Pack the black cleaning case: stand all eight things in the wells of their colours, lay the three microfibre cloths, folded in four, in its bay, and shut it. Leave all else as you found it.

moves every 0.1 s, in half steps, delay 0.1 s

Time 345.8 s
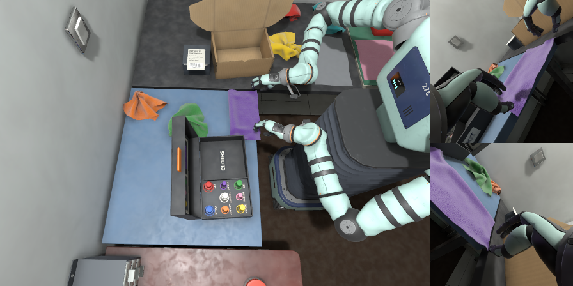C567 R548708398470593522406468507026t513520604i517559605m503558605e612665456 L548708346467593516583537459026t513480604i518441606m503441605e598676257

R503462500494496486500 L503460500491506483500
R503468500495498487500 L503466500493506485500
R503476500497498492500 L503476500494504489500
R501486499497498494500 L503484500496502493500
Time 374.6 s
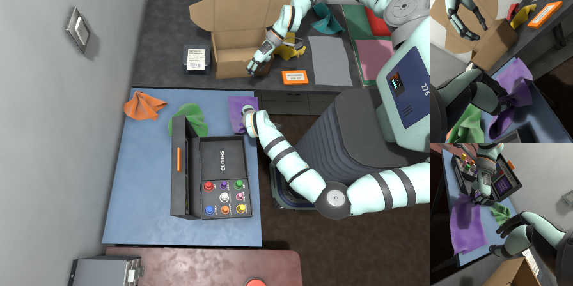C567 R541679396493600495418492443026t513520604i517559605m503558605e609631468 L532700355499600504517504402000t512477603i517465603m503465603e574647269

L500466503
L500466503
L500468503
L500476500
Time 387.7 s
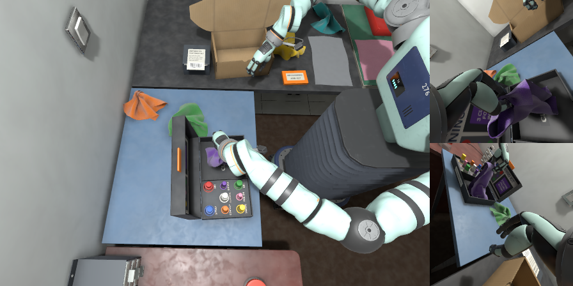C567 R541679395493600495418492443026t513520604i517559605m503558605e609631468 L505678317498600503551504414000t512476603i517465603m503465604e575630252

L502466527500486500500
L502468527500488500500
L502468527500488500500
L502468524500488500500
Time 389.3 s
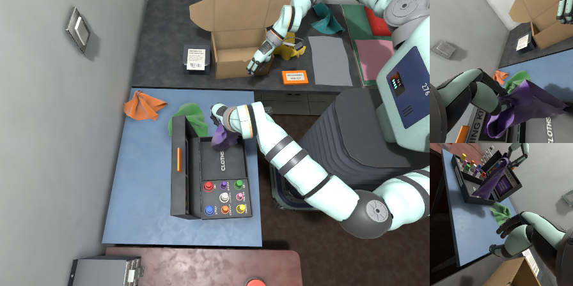C567 R541679395493600495418492443026t513520604i517559605m503558605e609631468 L505661331497600504569505428000t512477603i517465603m503465604e572618258

hold
hold
L503500500
hold
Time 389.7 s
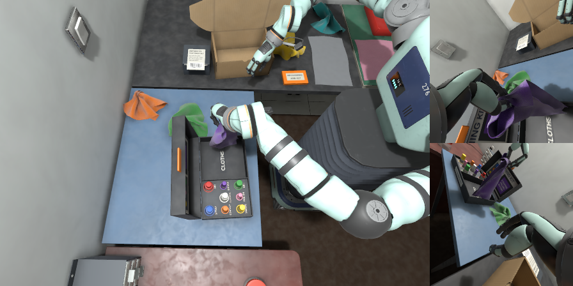C567 R541679395493600495418492443026t513520604i517559605m503558605e609631468 L505661331497600504569505428000t512477603i517465603m503465604e572618258

hold
hold
hold
hold
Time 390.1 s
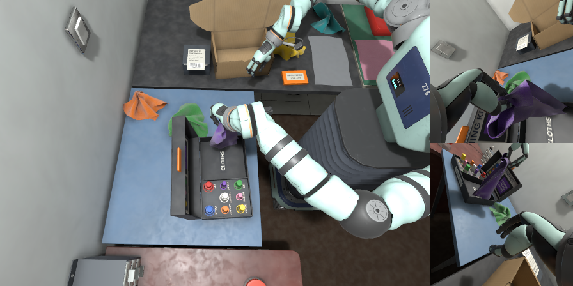C567 R541679395493600495418492443026t513520604i517559605m503558605e609631468 L505661331497600504569505428000t512477603i517465603m503465604e572618258

hold
hold
hold
hold
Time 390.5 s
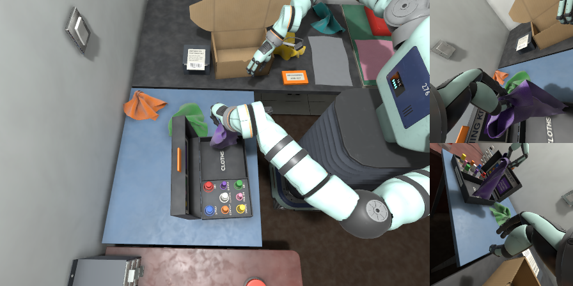C567 R541679395493600495418492443026t513520604i517559605m503558605e609631468 L505661331497600504569505428000t512477603i517465603m503465604e572618258

hold
L503502497
L503506497
L503510497
L503512497
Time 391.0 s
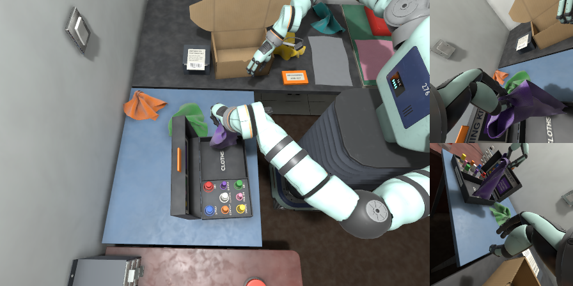C567 R541679395493600495418492443026t513520604i517559605m503558605e609631468 L505661331497600504569505428000t512477603i517465603m503465604e572619258

L503514497499502499500
L504516496
L503518494
L501516493501502501500
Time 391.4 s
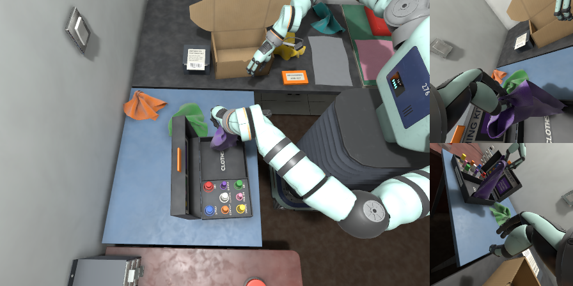C567 R541679395493600495418492443026t513520604i517559605m503558605e609631468 L505664330498600503569504427000t512477603i517465603m503465604e572620258

L503514489501504501500
L504512484500504500500
L504510482500506500500
L504508479500506500500
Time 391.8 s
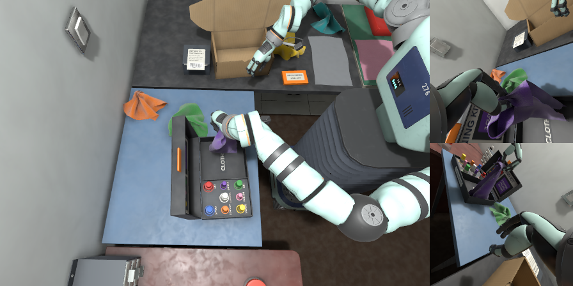C567 R541679395493600495418492443026t513520604i517559605m503558605e609631468 L505667328497600504567505426000t512477603i517465603m503465604e573623257

L502506477500506500500
L502506477500508500500
L504508479500506500500
L504508479500506500500
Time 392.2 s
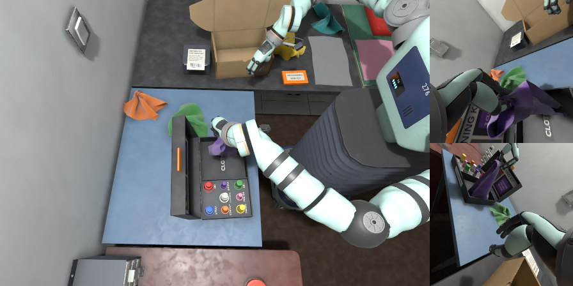C567 R541679395493600495418492443026t513520604i517559605m503558605e609631468 L505668324497600504563505422000t512476603i517465603m503465604e574624254

L504510479500508500500e503502491
L504512479500508500500
L504514479500508500500
L505516480500510500500
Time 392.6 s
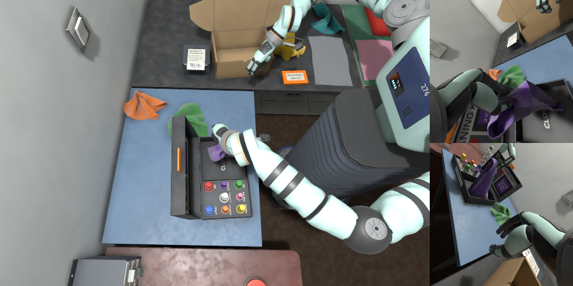C567 R541679395493600495418492443026t513520604i517559605m503558605e609631468 L505671319497600504558505419000t512476603i517465603m503465604e575626251

L507518481500512500500
L507518481499512499500
L505520483499512499500
L505520483500512500500
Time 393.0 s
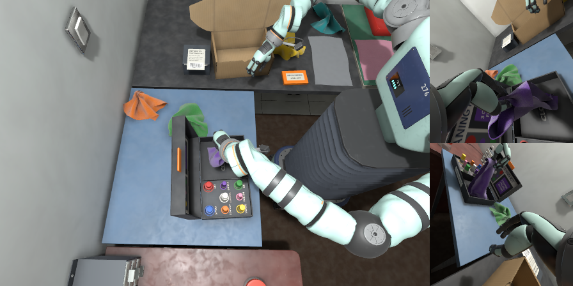C567 R541679395493600495418492443026t513520604i517559605m503558605e609631468 L506674315498600504551504414000t512476603i517465603m503465604e576629250

L505522483499512501500
L507522481499510501500
L507524481499510499500
L505524483499512499500
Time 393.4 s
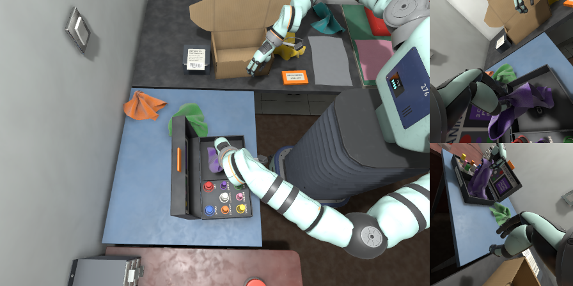C567 R541679395493600495418492443026t513520604i517559605m503558605e609631468 L507679311498600503543504410000t512476603i517465603m503465604e577632249

L507526484497512500500
L507526484497512500500
L505526483499512499500
L507526484499512499500
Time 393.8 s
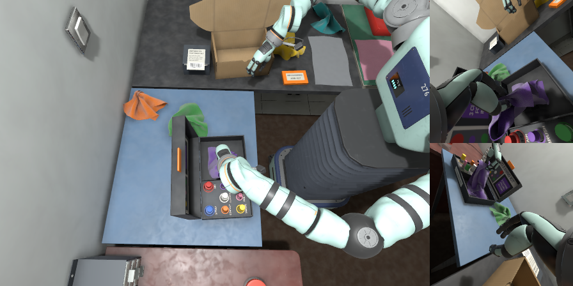C567 R541679395493600495418492443026t513520604i517559605m503558605e609631468 L508684308499600502535502406000t512476603i517465603m503465604e578636249

L507526484497512500500
L505524483499510501500
L507522484500510500500
L507520487499508499500
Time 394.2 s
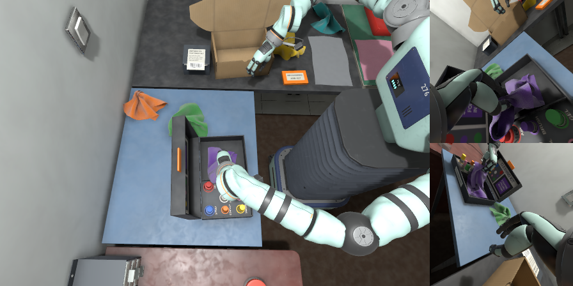C567 R541679395493600495418492443026t513520604i517559605m503558605e609631468 L508690304499600501526501403000t512476603i517465603m503465604e578639250

L504514493497506500500
L504508496
L503504497500502500500
hold
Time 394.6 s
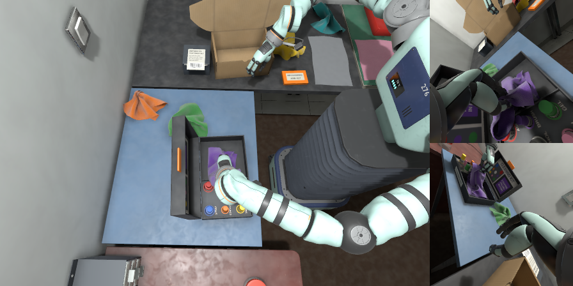C567 R541679395493600495418492443026t513520604i517559605m503558605e609631468 L509693302500600500522500402000t512476603i517465603m503465604e578641251

hold
hold
L503496503500498500500
L502490507
